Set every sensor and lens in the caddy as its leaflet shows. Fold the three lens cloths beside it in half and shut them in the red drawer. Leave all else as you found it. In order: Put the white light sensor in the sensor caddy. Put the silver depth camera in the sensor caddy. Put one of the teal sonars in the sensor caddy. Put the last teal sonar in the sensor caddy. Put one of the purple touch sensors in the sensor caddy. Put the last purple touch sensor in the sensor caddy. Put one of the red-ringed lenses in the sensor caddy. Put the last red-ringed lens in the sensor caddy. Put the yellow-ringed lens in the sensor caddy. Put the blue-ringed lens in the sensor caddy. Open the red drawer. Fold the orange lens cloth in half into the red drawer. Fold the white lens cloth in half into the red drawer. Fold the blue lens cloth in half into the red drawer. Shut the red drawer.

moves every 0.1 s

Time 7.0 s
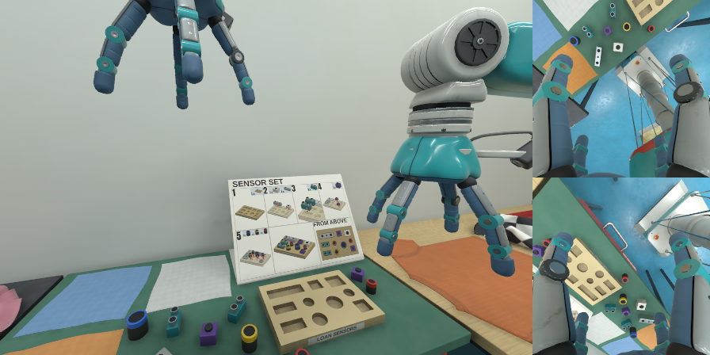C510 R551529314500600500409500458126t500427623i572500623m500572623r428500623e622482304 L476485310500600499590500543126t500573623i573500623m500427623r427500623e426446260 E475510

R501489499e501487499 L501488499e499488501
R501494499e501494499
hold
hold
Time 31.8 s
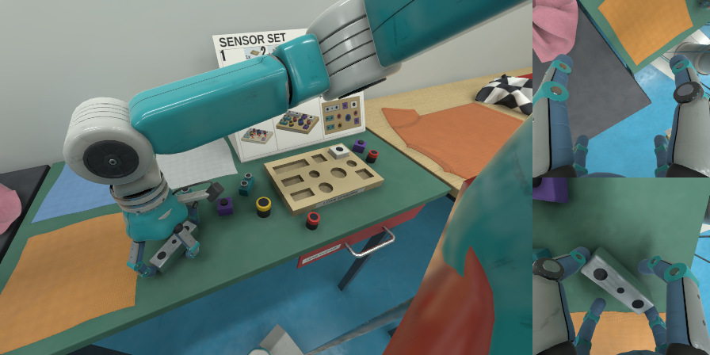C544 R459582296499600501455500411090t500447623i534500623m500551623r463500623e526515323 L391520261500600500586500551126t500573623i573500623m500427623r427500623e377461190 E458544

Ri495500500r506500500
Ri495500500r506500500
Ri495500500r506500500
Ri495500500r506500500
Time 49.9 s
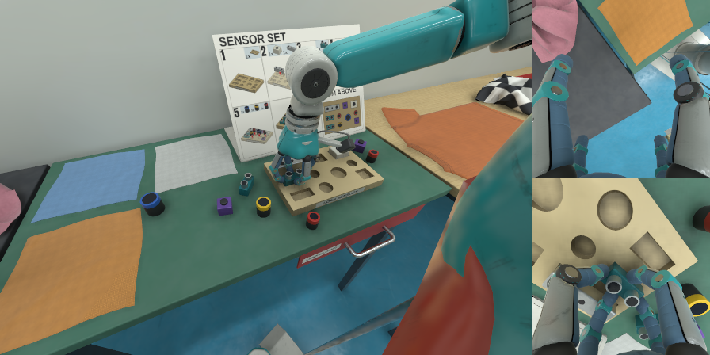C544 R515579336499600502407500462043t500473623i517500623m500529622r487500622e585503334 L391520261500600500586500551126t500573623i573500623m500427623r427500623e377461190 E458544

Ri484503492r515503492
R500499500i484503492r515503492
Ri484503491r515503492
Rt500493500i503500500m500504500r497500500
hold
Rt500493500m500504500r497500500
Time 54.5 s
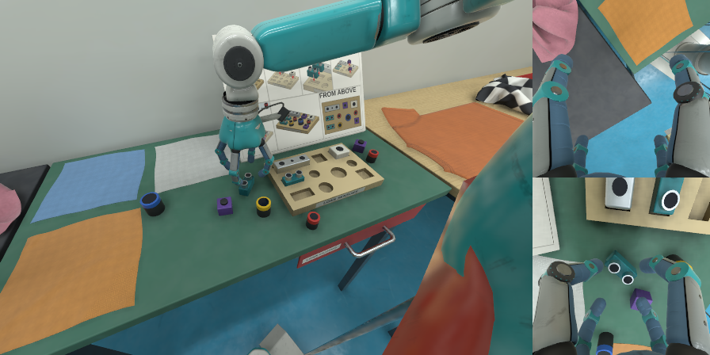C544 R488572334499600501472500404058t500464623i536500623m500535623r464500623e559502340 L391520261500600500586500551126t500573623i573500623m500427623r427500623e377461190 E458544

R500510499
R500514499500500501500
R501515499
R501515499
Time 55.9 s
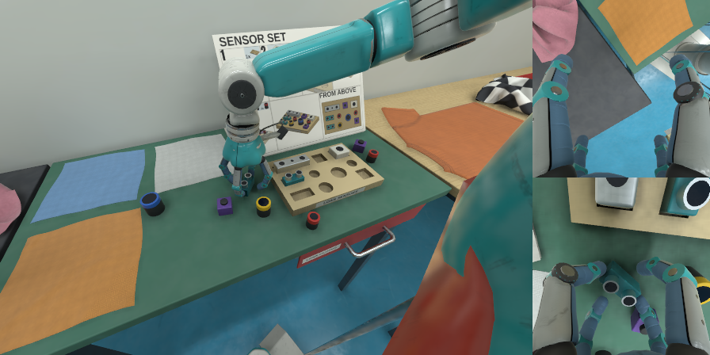C544 R488582334498600501472500404049t500469623i532500623m500531623r468500623e558507337 L391520261500600500586500551126t500573623i573500623m500427623r427500623e377461190 E458544

Rt500505500i495500500m500494500r504500500
Rt500499500i495500500m500499499r504500500
Ri495500500r504500500
Ri495500500r504500500
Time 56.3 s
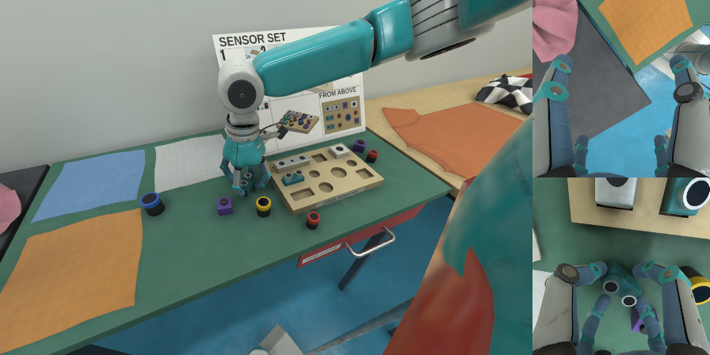C544 R488582334498600501472500404046t500470623i527500623m500529624r472500623e558507337 L391520261500600500586500551126t500573623i573500623m500427623r427500623e377461190 E458544

Ri495500500r504500500
Ri495500500r504500500
Ri495500500r504500500
Ri495500500r504500500
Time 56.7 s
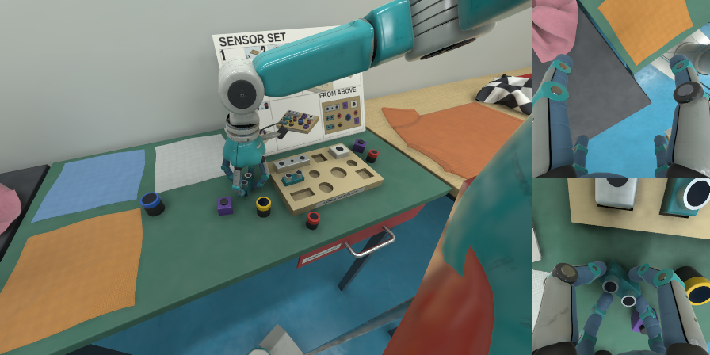C544 R488582334498600501472500404047t500469623i520500623m500529623r477500623e558507337 L391520261500600500586500551126t500573623i573500623m500427623r427500623e377461190 E458544

Ri495500500m500501500r504500500
Ri495500500r504500500
Ri495500500r504500500
Ri494500500r505500500
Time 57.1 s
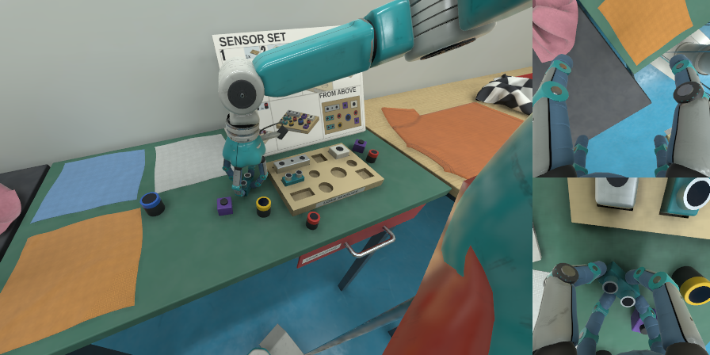C544 R488582334498600501472500404048t500469623i515500624m500530623r481500623e558507337 L391520261500600500586500551126t500573623i573500623m500427623r427500623e377461190 E458544

Ri499500500r502500500
Rt500505498i493500496m500494498r506500497
Rt500509497i487500492m500487496r512500494
Rt500512496i483500490m500483494r516500491
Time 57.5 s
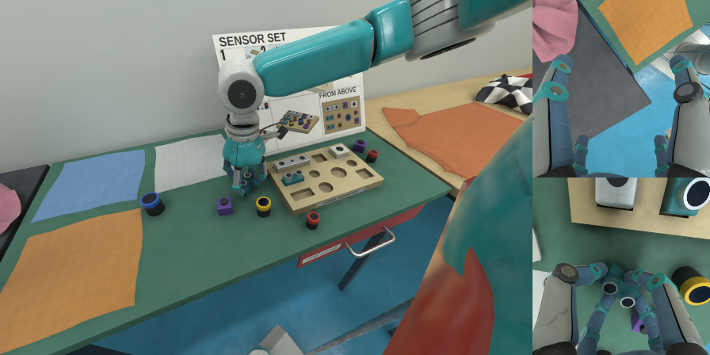C544 R488582334498600501472500404044t500470622i514500623m500528622r482500623e558506337 L391520261500600500586500551126t500573623i573500623m500427623r427500623e377461190 E458544

Rm500485495
hold
Rt500509498i487500493m500488496r513500494
Rt500507498i489500494m500490497r510500495
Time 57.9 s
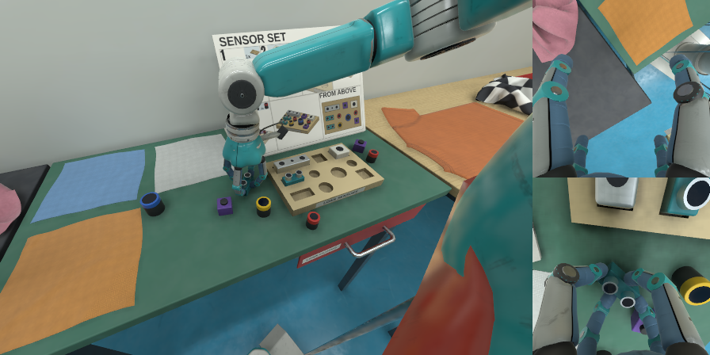C544 R488582334498600501472500404043t500471622i513500623m500527622r483500622e558507337 L391520261500600500586500551126t500573623i573500623m500427623r427500623e377461190 E458544

hold
R500495499
R500489499
R501479500
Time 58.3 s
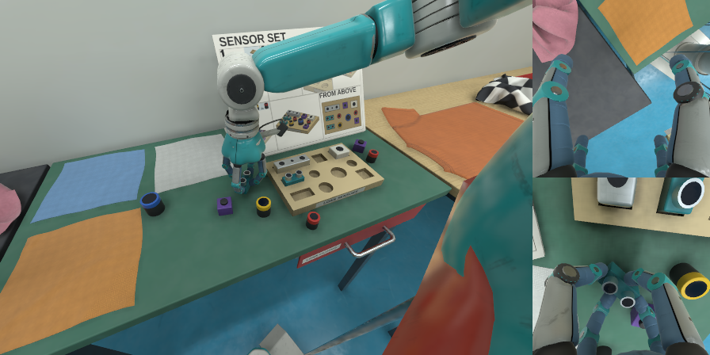C544 R488579334498600501472500404043t500471623i513500623m500528622r483500622e558506338 L391520261500600500586500551126t500573623i573500623m500427623r427500623e377461190 E458544

R503468499500501500500
R508467497500506500500
R516475495500512500500
R521485494500516500500
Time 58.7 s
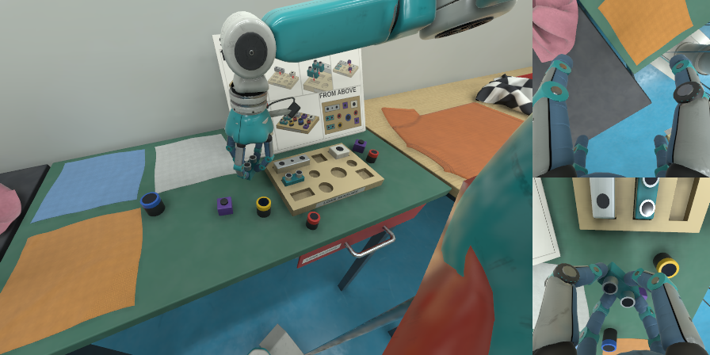C544 R493567332498600501460500408043t500471623i513500623m500528622r483500622e563500340 L391520261500600500586500551126t500573623i573500623m500427623r427500623e377461190 E458544

R522493494500517500500
R522497493500517499500
R521498493499517499500
R521499494500517500500i490500496
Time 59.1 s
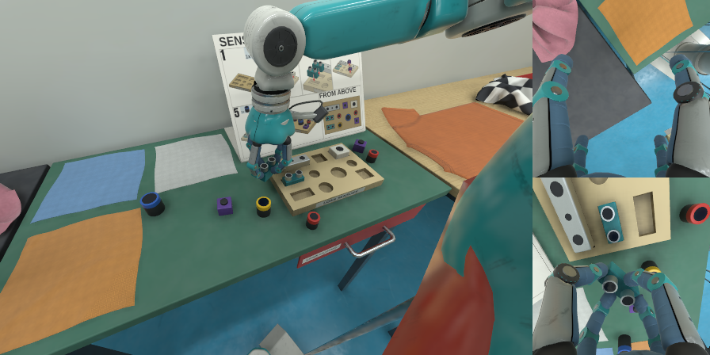C544 R502566330499600501438500421044t500471623i513500623m500528622r482500622e572500339 L391520261500600500586500551126t500573623i573500623m500427623r427500623e377461190 E458544

R522499493500518500500
R522499492500517500500
R522498493500517500500
R521499494500517500500
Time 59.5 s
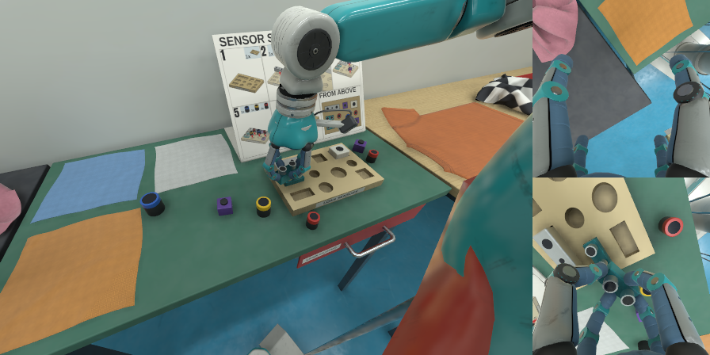C544 R511566327499600502420501440044t500471623i513500623m500528622r482500622e581499337 L391520261500600500586500551126t500573623i573500623m500427623r427500623e377461190 E458544

R521500494499517500500
R520506494499516500500
R516516494500513500500
R510521496500508500500
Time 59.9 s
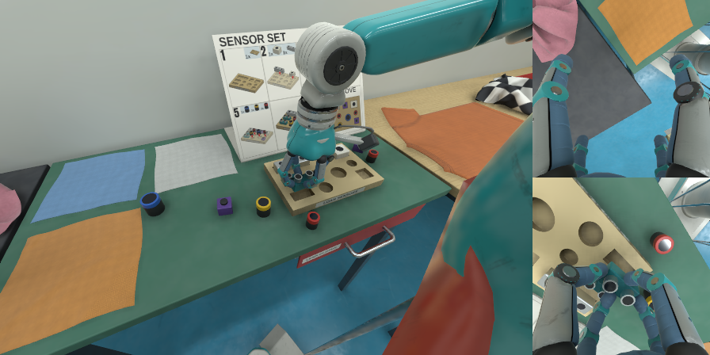C544 R519571325500600502409501459044t500471623i513500623m500528622r482500622e588500334 L391520261500600500586500551126t500573623i573500623m500427623r427500623e377461190 E458544

R505518498
R502512500
hold
hold
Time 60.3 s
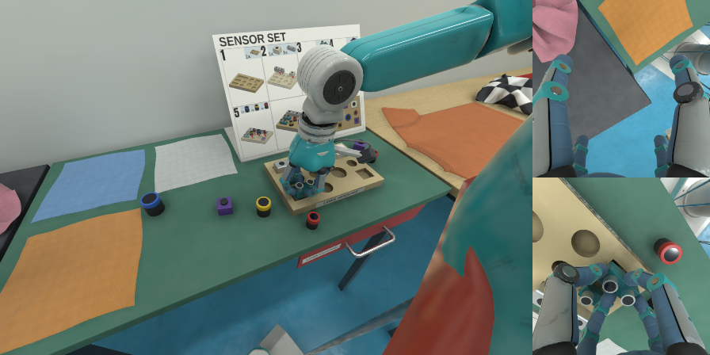C544 R519576325500600501408500460044t500471623i513500623m500528622r482500622e589503333 L391520261500600500586500551126t500573623i573500623m500427623r427500623e377461190 E458544

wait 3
R500498500
Ri490500495m499489497r510500496
hold
R500499500
hold
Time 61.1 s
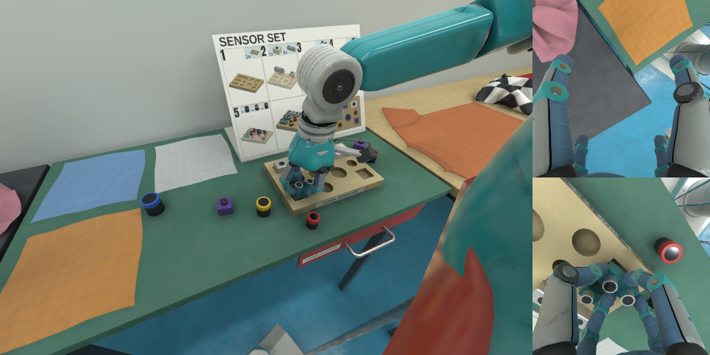C544 R519576325500600501408500460044t500471623i513500623m500528623r482500623e589503333 L391520261500600500586500551126t500573623i573500623m500427623r427500623e377461190 E458544

hold
R500499499500501500500m499489496
R500500498
R500502499501501500500
R501503499
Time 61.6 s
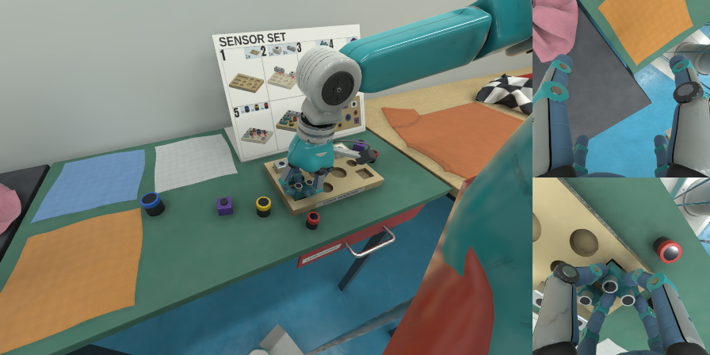C544 R519576325500600502408501461043t500471623i513500623m500528623r482500623e589503332 L391520261500600500586500551126t500573623i573500623m500427623r427500623e377461190 E458544

R501503499m499489496
R501505500t500509497i489500494m499488495r511500495
R501505500t500510496i487500493m499486494r513500494
Rt500508497i491500495m499489496r510500496
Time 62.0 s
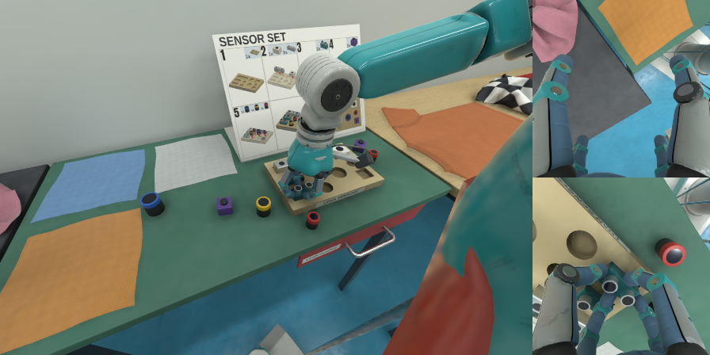C544 R519578325500600502408501461043t500471623i513500623m500527622r482500623e588504332 L391520261500600500586500551126t500573623i573500623m500427623r427500623e377461190 E458544

Rm499489496
Rm498489497
Ri491500496m498489497
Rm498489496
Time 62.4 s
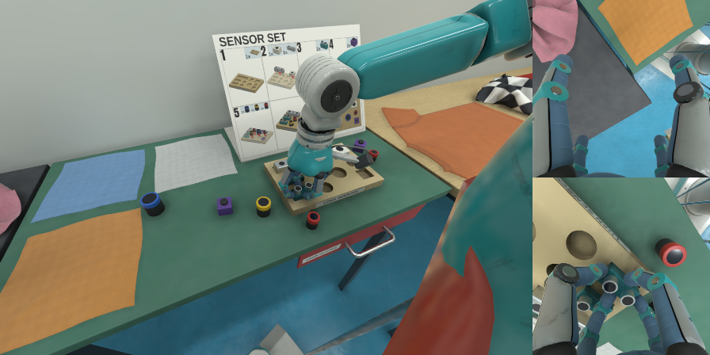C544 R519578325500600502408501461044t500471622i513500623m500528622r482500623e588504332 L391520261500600500586500551126t500573623i573500623m500427623r427500623e377461190 E458544

Rt500493500i503500500m500504500r497500500
hold
Rt500493500i503500500
Rt500494500i503500500m500504500r497500500
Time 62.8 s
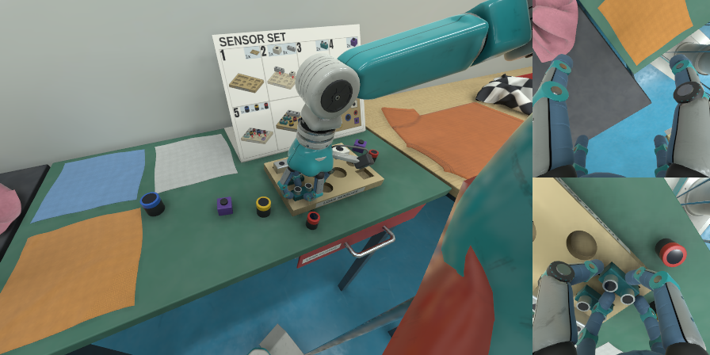C544 R519578325500600502408501461053t500464622i516500623m500531623r480500623e588504332 L391520261500600500586500551126t500573623i573500623m500427623r427500623e377461190 E458544

Rt500497500i503500500m500505500r496500500
Ri503500500m500506500r496500500
Ri504500500
Rt500500501
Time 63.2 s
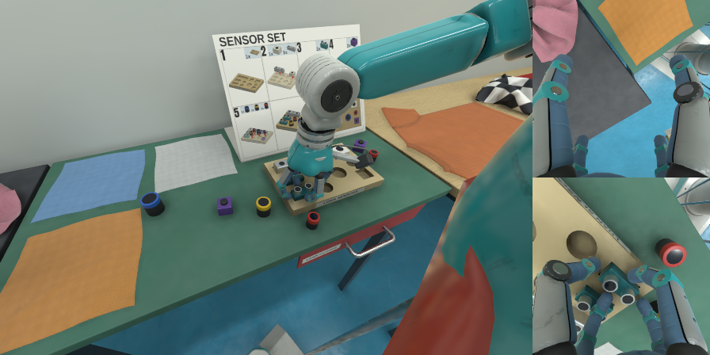C544 R519578325500600502408501461061t500462622i519500623m500536623r476500623e588504332 L391520261500600500586500551126t500573623i573500623m500427623r427500623e377461190 E458544

hold
Rm500501501
hold
hold
R500490500t500505500i508500501m500495500r495500501
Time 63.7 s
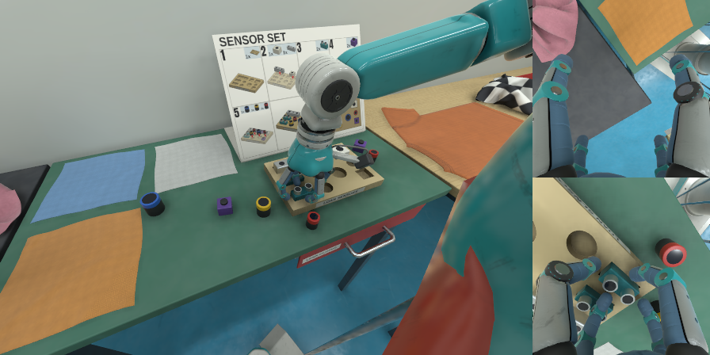C544 R519578325500600502408501461064t500462623i521500623m500538623r475500623e588504332 L391520261500600500586500551126t500573623i573500623m500427623r427500623e377461190 E458544

R499480499
R494471499500501500500t500505500i507500500m500495500r496500500
R486469498500502500500t500505500m500495500
R474479496499504500500t500503499i497500499m500495499r504500499
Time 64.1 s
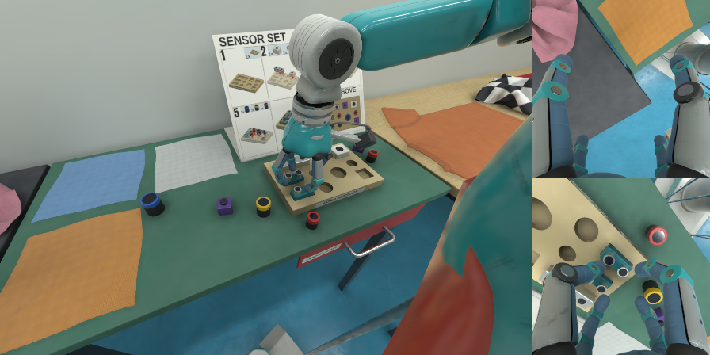C544 R515567324500600502407501463050t500468623i529500623m500532623r471500623e587501335 L391520261500600500586500551126t500573623i573500623m500427623r427500623e377461190 E458544

R462491494499506500500t500503500i501500500m500497500r499500500
R458498494500506500500i501500500
R457499493500506500500
R457498493500506500500
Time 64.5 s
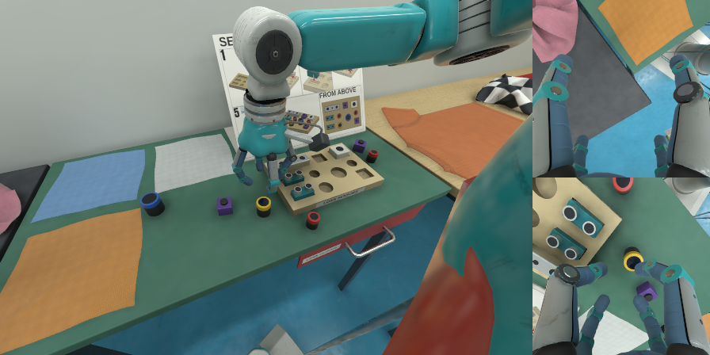C544 R499566322500600501404501471046t500470623i529500623m500530623r471500623e570508336 L391520261500600500586500551126t500573623i573500623m500427623r427500623e377461190 E458544

R458499493500506500500
R458501494500506501500
R461503494500505501500
R475509496500503500500
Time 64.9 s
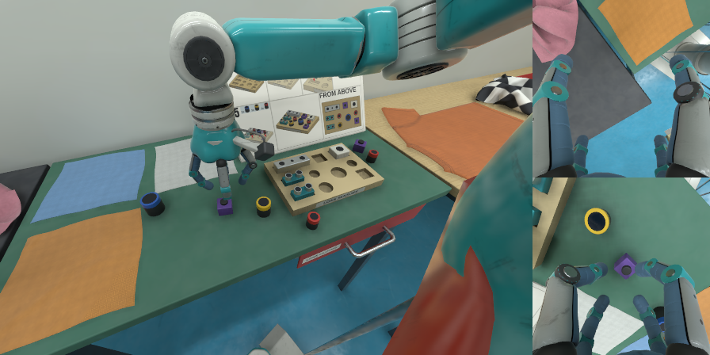C544 R479567319500600501402500479046t500471623i530500623m500530623r470500623e552512333 L391520261500600500586500551126t500573623i573500623m500427623r427500623e377461190 E458544

R490515498
R498511499500501501500
hold
hold
hold
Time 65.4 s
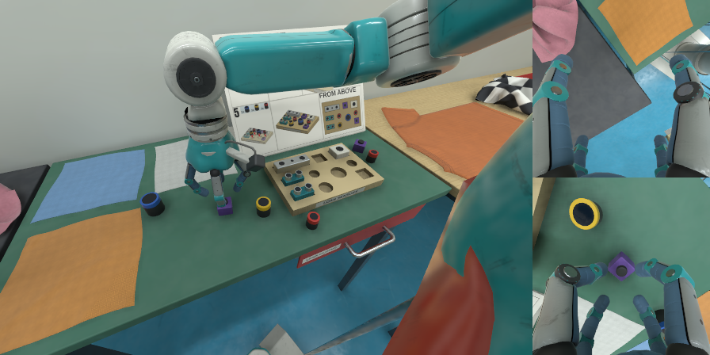C544 R478571319500600501402500481046t500471623i530500623m500530623r470500623e549514332 L391520261500600500586500551126t500573623i573500623m500427623r427500623e377461190 E458544

R501501499501500500500
R501505499
R500510499
R500514499
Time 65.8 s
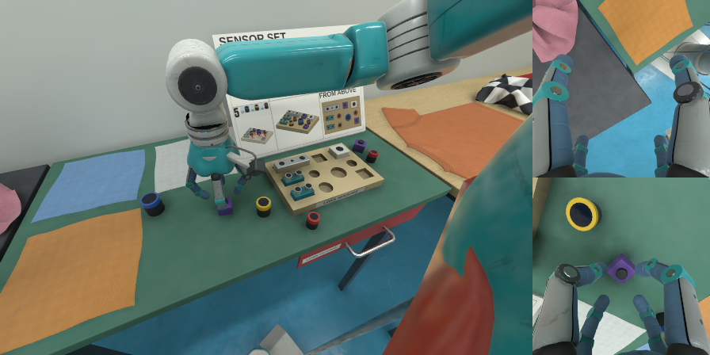C544 R478574318500600501402500481046t500471623i530500623m500530623r470500623e549515331 L391520261500600500586500551126t500573623i573500623m500427623r427500623e377461190 E458544

R501516499
R501516499
R501512499
R500506500
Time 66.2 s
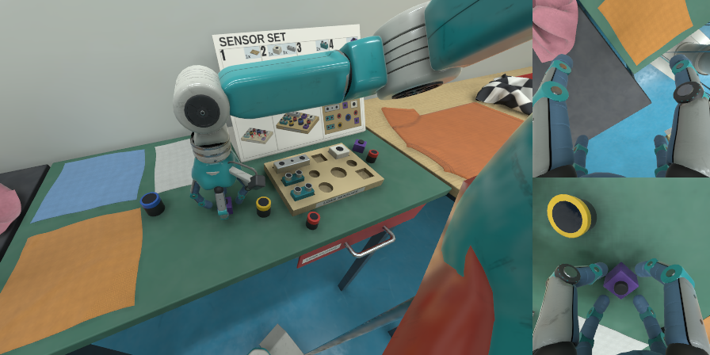C544 R478581318500600501402500481046t500471623i530500623m500530623r470500623e549518329 L391520261500600500586500551126t500573623i573500623m500427623r427500623e377461190 E458544

R500502500
hold
hold
hold
Rt500505500i495500500m500495500r505500500
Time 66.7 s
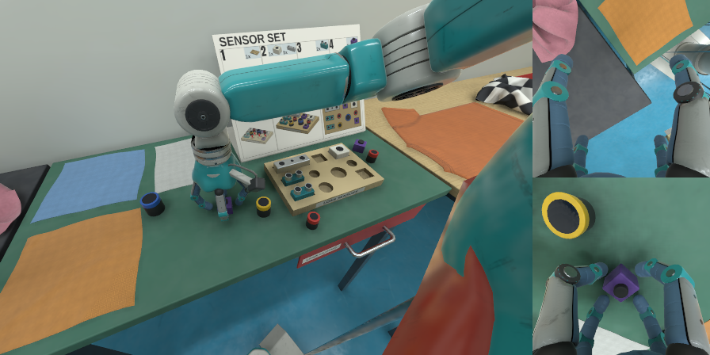C544 R478582318500600502402500481045t500471623i529500623m500530623r470500623e549518328 L391520261500600500586500551126t500573623i573500623m500427623r427500623e377461190 E458544

hold
Rt500506500i495500500m500494500r505500500
Rt500506500i495500500m500494500r505500500
Rt500505500i495500500m500494500r505500500
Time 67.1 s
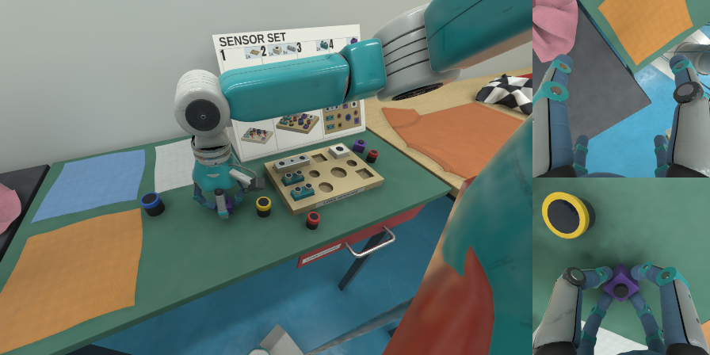C544 R478582318500600502402500481031t500479623i523500623m500523623r477500623e549518328 L391520261500600500586500551126t500573623i573500623m500427623r427500623e377461190 E458544

Rt500506500i495500500m500494500r505500500
Rt500506500i495500500m500494500r505500500
Rt500500499i495500500m500499499r505500500
Rt500504498i496500498m500494497r504500498
Rt500509496i490500495m500487494r510500495
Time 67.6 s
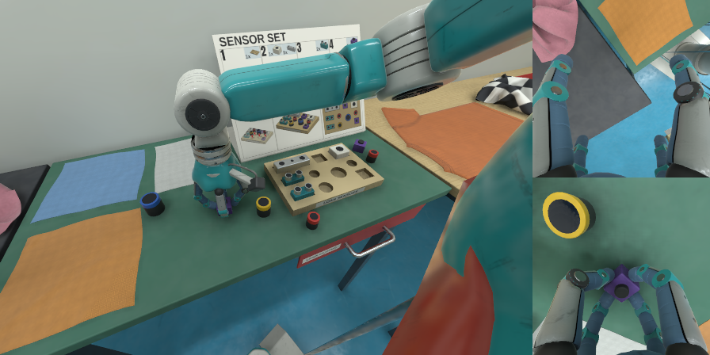C544 R478582318500600502402500481027t500481624i520500624m500521624r480500623e549518329 L391520261500600500586500551126t500573623i573500623m500427623r427500623e377461190 E458544

Rt500513494i484500492m500482492r515500492
Rt500513494i483500492m500481491r516500492
hold
Ri484500492
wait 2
R501493499
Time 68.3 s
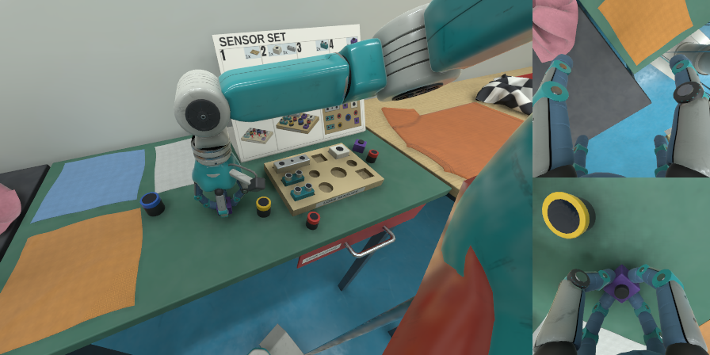C544 R478582318500600502402500481025t500482623i519500623m500520623r481500623e549518328 L391520261500600500586500551126t500573623i573500623m500427623r427500623e377461190 E458544

R501485500
R501473501
R504465502
R514468508501499499500
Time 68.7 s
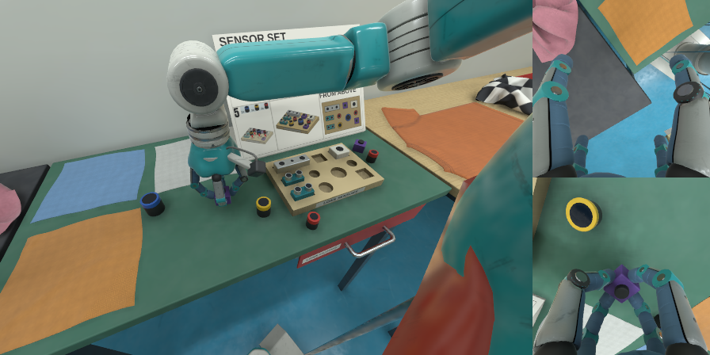C544 R478572319500600502402500481025t500482623i519500623m500520623r481500623e550514331 L391520261500600500586500551126t500573623i573500623m500427623r427500623e377461190 E458544

R524477515500498499500
R532487520500497500500
R536495522500496500500
R537499523500496500500
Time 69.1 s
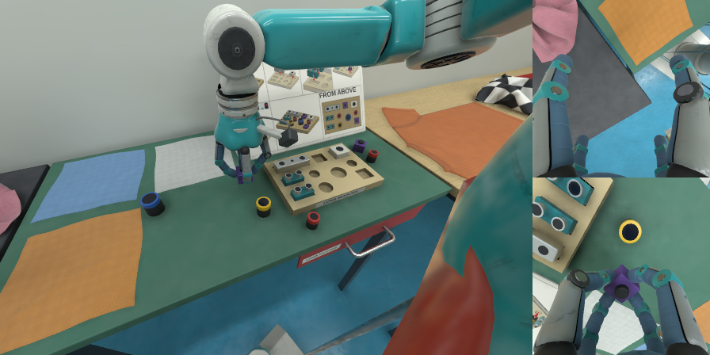C544 R489566326500600502403501477025t500482623i519500623m500520623r481500623e563509336 L391520261500600500586500551126t500573623i573500623m500427623r427500623e377461190 E458544

R536499523500497500500
R536499523500497500500
R536499524500497500500
R536499524500496500500
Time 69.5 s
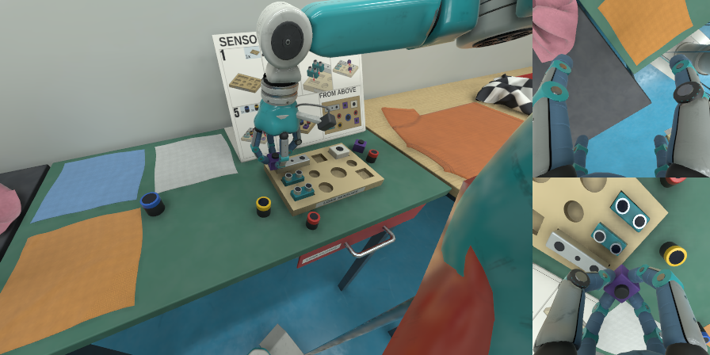C544 R506566338500600502404500472025t500482623i519500623m500520623r481500623e578502337 L391520261500600500586500551126t500573623i573500623m500427623r427500623e377461190 E458544

R536498523500496500500
R536498523500497500500
R536499523500497499500
R537499523500497499500
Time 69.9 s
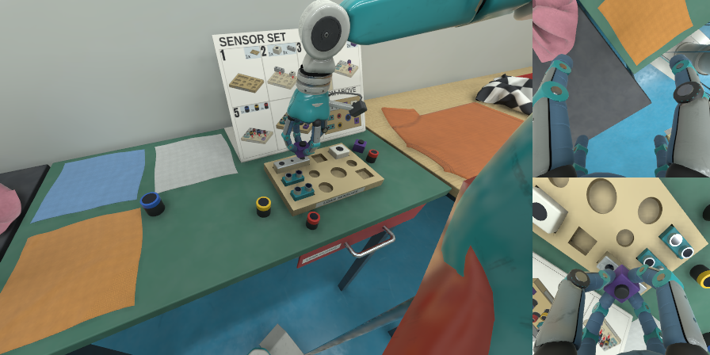C544 R522566348500600502406501467025t500482623i519500623m500520623r481500623e591493336 L391520261500600500586500551126t500573623i573500623m500427623r427500623e377461190 E458544

R535501522500497500500
R527511518500497500500
R518522512
R509522505
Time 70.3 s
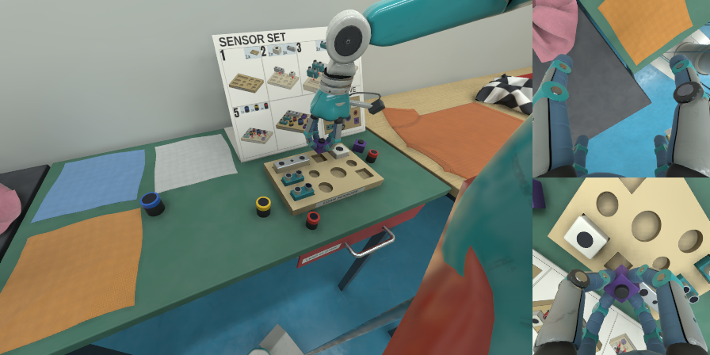C544 R533569356500600501407500463025t500482623i519500623m500520623r481500623e598490334 L391520261500600500586500551126t500573623i573500623m500427623r427500623e377461190 E458544

R503515501
R500507499
hold
hold
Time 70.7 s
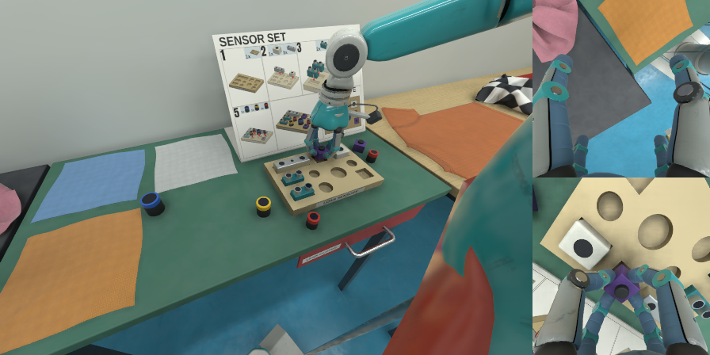C544 R534575356500600501407501463025t500482623i519500623m500520623r481500623e597492333 L391520261500600500586500551126t500573623i573500623m500427623r427500623e377461190 E458544

hold
R501500500
R501500500500499501500
R500502499
R500503499
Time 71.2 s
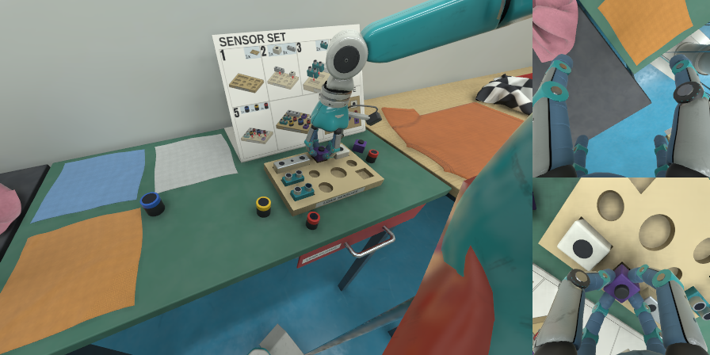C544 R534576356499600501407500462025t500482623i519500623m500520623r481500623e597493333 L391520261500600500586500551126t500573623i573500623m500427623r427500623e377461190 E458544

R500504499
R500503500
R500502500
hold
